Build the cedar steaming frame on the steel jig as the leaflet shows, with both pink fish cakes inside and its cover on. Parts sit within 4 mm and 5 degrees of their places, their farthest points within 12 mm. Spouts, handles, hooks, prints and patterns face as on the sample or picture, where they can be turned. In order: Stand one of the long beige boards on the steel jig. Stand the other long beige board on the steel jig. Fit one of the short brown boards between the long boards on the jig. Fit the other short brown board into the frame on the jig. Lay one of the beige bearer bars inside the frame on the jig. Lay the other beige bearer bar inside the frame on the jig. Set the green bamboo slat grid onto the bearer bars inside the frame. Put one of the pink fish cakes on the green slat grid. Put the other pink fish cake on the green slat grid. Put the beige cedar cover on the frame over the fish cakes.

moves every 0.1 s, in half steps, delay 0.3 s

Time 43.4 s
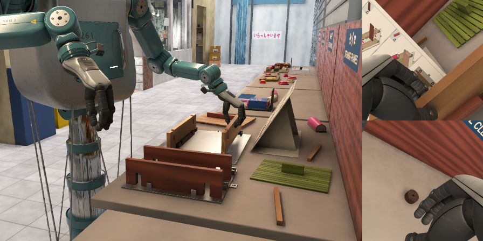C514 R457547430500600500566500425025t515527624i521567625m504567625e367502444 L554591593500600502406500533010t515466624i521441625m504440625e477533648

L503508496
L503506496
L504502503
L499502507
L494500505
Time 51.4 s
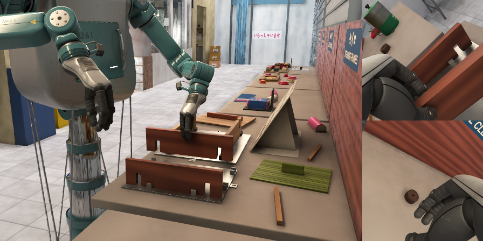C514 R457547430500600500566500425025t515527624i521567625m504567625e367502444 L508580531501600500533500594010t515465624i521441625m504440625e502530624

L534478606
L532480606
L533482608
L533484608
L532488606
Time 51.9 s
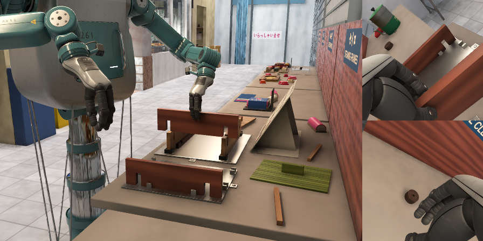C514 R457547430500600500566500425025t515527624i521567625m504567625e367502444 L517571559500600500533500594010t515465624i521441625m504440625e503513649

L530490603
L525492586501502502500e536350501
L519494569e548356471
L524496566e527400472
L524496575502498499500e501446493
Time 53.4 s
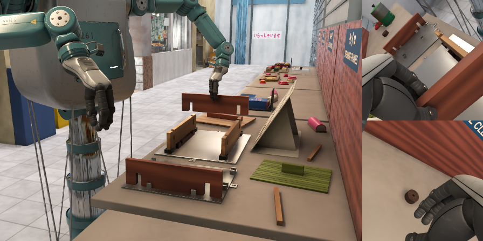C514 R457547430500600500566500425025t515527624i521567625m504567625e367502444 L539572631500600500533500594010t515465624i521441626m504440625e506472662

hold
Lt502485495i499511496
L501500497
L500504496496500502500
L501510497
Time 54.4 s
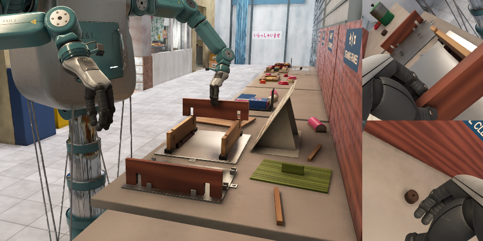C514 R457547430500600500566500425025t515527624i521567625m504567625e367502444 L539577631499600499533502594010t515465624i521441626m504440625e506476662

L502504499500500500500
Lt502484494i499512495
hold
L500508500
L500522500t502483494i500513495m500505498
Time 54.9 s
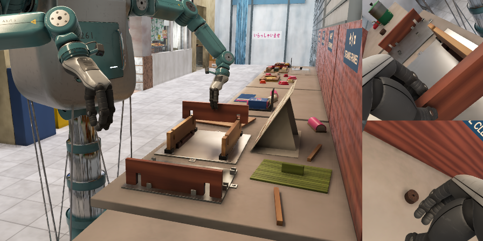C514 R457547430500600500566500425025t515527624i521567625m504567625e367502444 L539580631499600499533502594010t515465624i521441625m504440625e506480661

L501530502t502481493i500514495
L500532500t502480493
L499524498i499515494
L496516495
L497508495
L502504495
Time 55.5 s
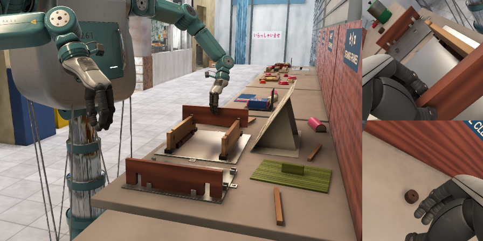C514 R457547430500600500566500425025t515527624i521567625m504567625e367502444 L539586631499600499533502594010t515465624i522441625m504440625e505486661

L507502497t502481493i499513495
L508502503
L504502509
L500502509
L497502504
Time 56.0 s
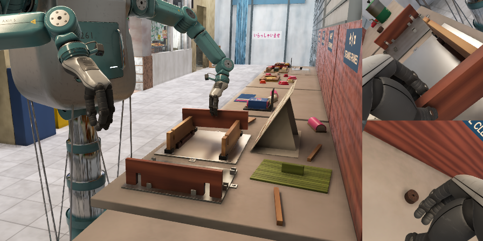C514 R457547430500600500566500425025t515527624i521567625m504567625e367502444 L539588631499600499533502594010t516465624i522441625m504440625e505488660

L496502495
L497502495
L501504497
L504504500
hold
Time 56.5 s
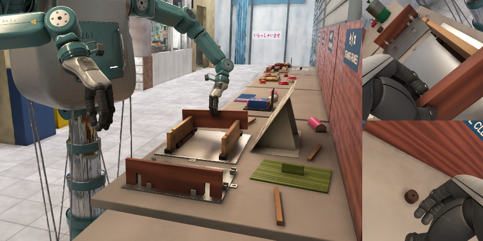C514 R457547430500600500566500425025t515527624i521567625m504567625e367502444 L539589631499600499533502594010t516465624i522441625m504440625e505488660

hold
L500498496
L497496493
L500496491
L506498493
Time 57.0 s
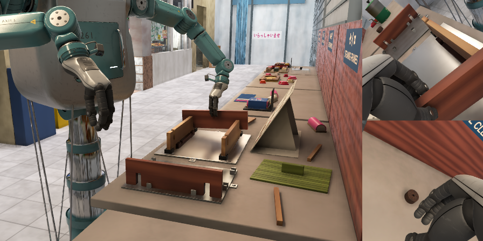C514 R457547430500600500566500425025t515527624i521567625m504567625e367502444 L539589631499600499533501594010t516465624i522441625m504440625e505488660

L508500503
L509500514
L504502514t501482494
L496502506
L493502499
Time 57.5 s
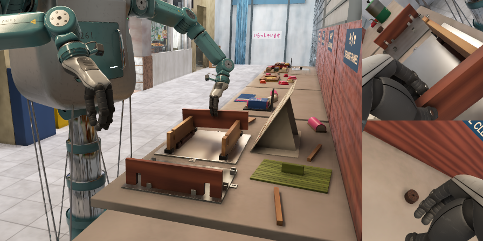C514 R457547430500600500566500425025t515527624i521567625m504567625e367502444 L540588632499600499533502594010t516465624i522441625m504440625e505489660

L491502491
L498502492
L504504500
Lt501483494i498513495m501504499
hold
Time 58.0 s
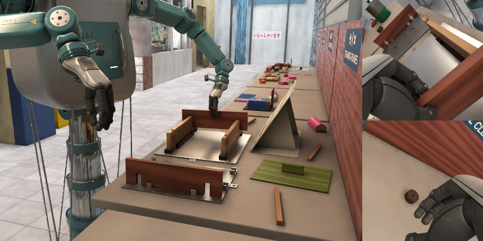C514 R457547430500600500566500425025t515527624i521567625m504567625e367502444 L539589631499600499533501594010t516465624i522441625m504440625e505488660

Lt501484494
hold
L503504501
L504514500
L504524498
L504530498
L504532498t501483494
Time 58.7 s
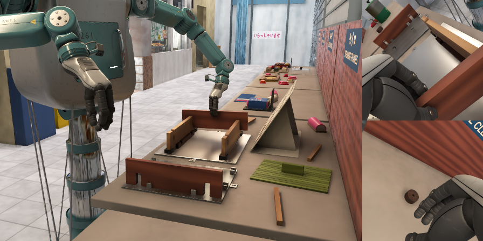C514 R457547430500600500566500425025t515527624i521567625m504567625e367502444 L539589631499600499533502594010t516465624i521441625m505440625e505489660

L502528499
L504522498
hold
hold
hold
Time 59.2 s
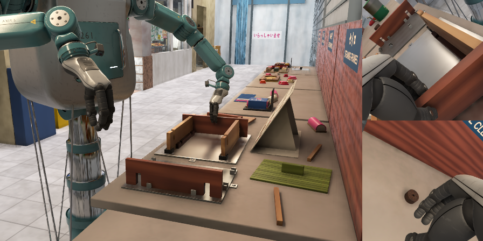C514 R457547430500600500566500425025t515527624i521567625m504567625e367502444 L539597631499600499533502594010t516465624i521441625m505440625e505498658

Lt500487495i500511496
Lt500496499i500504499m500501500
L503504501t500501500i500499500m500499500
L503500501t500501500i499498500m500498500
L502484499t500501500i499498500m500498500
L498462496t500502500i500498500m500498500
L493438486t500506500i500495500m500495500
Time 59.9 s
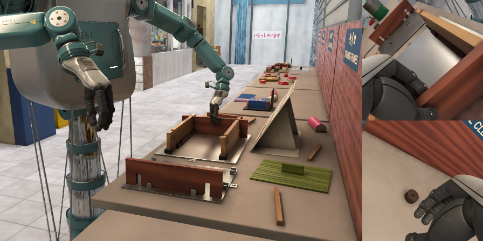C514 R457547430500600500566500425025t515527624i521567625m504567625e367502444 L540597631499600499533502594013t516467624i521439626m505439626e505498657

L489426468t499503500i500498500m500498500
L481432440t499506500i500494500m500495500
L473448418
L469462406i501496500
L468470403
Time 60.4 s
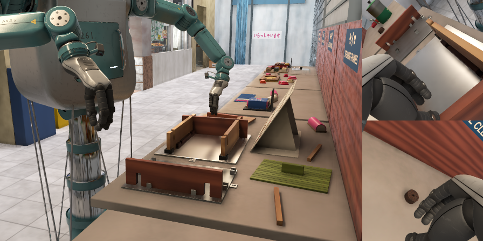C514 R457547430500600500566500425025t515527624i521567625m504567625e367502444 L537582624500600499533501594023t516472624i520434625m505434625e506481661

L469476400
L469482400
L469486400
L468486398
L468488398500500500500
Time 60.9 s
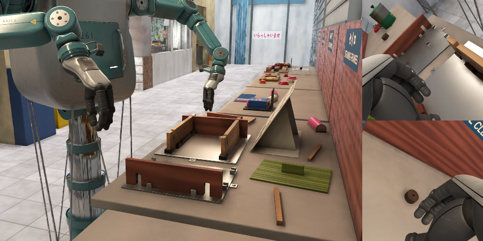C514 R457547430500600500566500425025t515527624i521567625m504567625e367502444 L529574598500600499534501594030t515476624i521430626m505431625e506480661

L468492398
L468496398e514566460
L468496398
L468498398
L466500399
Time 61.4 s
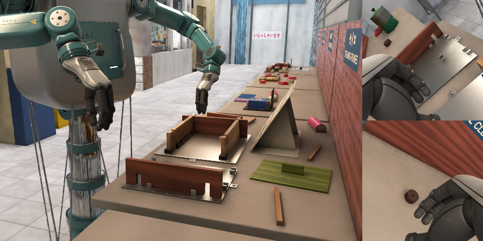C514 R457547430500600500566500425025t515527624i521567625m504567625e367502444 L520572570499600499534501594030t515476624i521430626m505431625e509496654

L466502399
L468502398
L466504399
L468506398
L467510401502500499500
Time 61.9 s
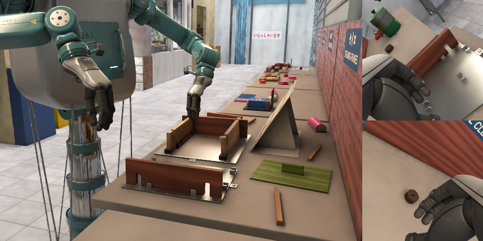C514 R457547430500600500566500425025t515527624i521567625m504567625e367502444 L511572543499600499534501594030t515476624i521430626m505431625e512514635

L467512401
L467514401
L469518400
L469524400
L469530404
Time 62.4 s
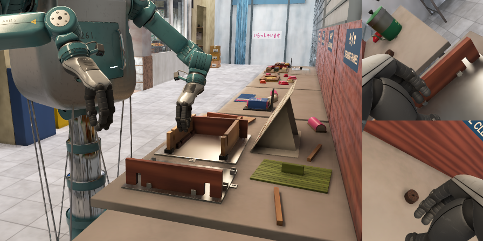C514 R457547430500600500566500425025t515527624i521567625m504567625e367502444 L502575515499600501534500594030t515476624i521430626m505431625e511525608

L473540418
L478546435
L489544463
L496534486
L499520498
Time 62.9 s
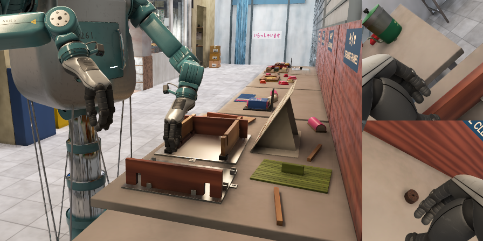C514 R457547430500600500566500425025t515527624i521567625m504567625e367502444 L495584492499600501534500594030t515476624i521430626m505431625e503528585

hold
hold
hold
L500512500
L500526500499498498500
L500534500
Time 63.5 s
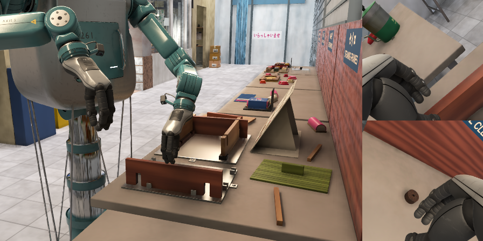C514 R457547430500600500566500425025t515527624i521567625m504567625e367502444 L494588490500600500534500594030t515476624i521430626m505431625e500529582

L500536500t500497500i500503500m499503500
L500530500t500492500i500509500m499509500
L500520500i500508500m500506500
Lt501494499i500504499m500502499
Lt500500501i500503500m500503500
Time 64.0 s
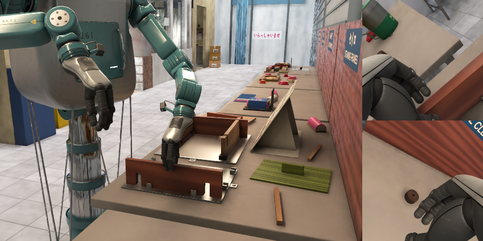C514 R457547430500600500566500425025t515527624i521567625m504567625e367502444 L494596490500600500533500594027t515474624i521432626m504433626e498531581

Lt500497500i500505500m500505500
Li500504500
L500502500t500496499m500501499
Lt501488496i499506497m500502498
Lt502481493i499510495m500505497
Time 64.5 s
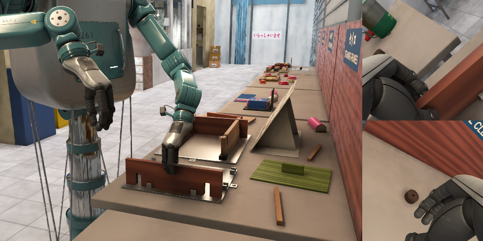C514 R457547430500600500566500425025t515527624i521567625m504567625e367502444 L494597490500600500533500594013t515468625i521441626m504440626e497531581

Lt502481493i499511495
Lt502481493i499513495m501507497
Lt502481493
L500498500
L500490500
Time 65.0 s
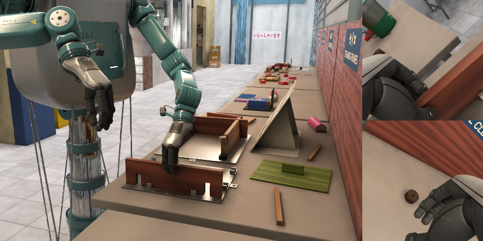C514 R457547430500600500566500425025t515527624i521567625m504567625e367502444 L494598490501600500533500594010t515466624i521441625m504441625e497531581

L500476500
L502460499
L503446505
L512440534
L519442564
L525452586
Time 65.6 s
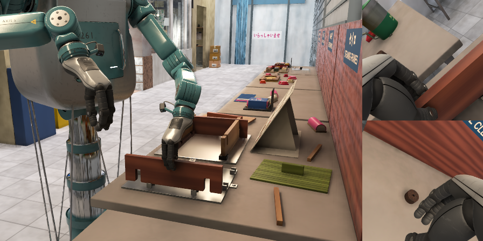C514 R457547430500600500566500425025t515527624i521567625m504567625e367502444 L494593490501600500533500594010t515466624i520441625m505441625e499531582

L526460594
L528468597e531476596
L528472597
L528476597
L529480599
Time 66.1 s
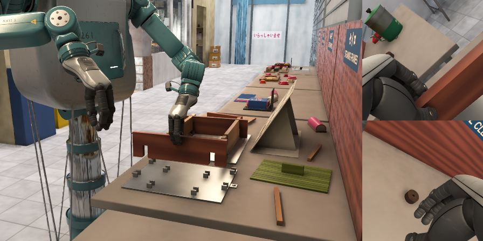C514 R457547430500600500566500425025t515527624i521567625m504567625e367502444 L499579507501600499533500594010t515466624i520441625m505441625e507528601

L529480599
L527482600
L529486599
L529488599
L529490599
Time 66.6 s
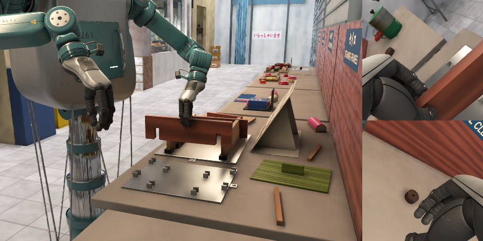C514 R457547430500600500566500425025t515527624i521567625m504567625e367502444 L508572536501600499533500594010t515466624i520441625m505441625e512516632

L528494597
L526504589
L523514578
L516522548
L507524519
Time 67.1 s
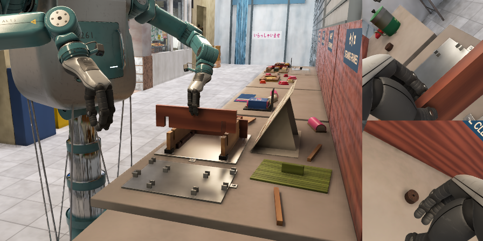C514 R457547430500600500566500425025t515527624i521567625m504567625e367502444 L514570560501600499533500594010t515466624i520441625m505441625e510502649

L502516504
hold
hold
hold
L499504498499502498500
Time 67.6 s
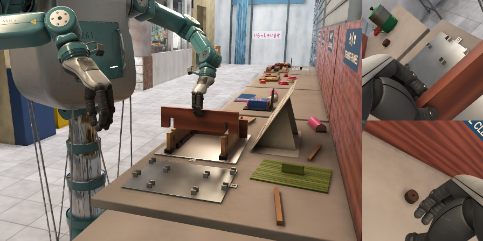C514 R457547430500600500566500425025t515527624i521567625m504567625e367502444 L518574571500600499533500594010t515466624i520441625m505441625e508496655

L499508498499504498500
L499514498
L500518500
L500522500
L500522500
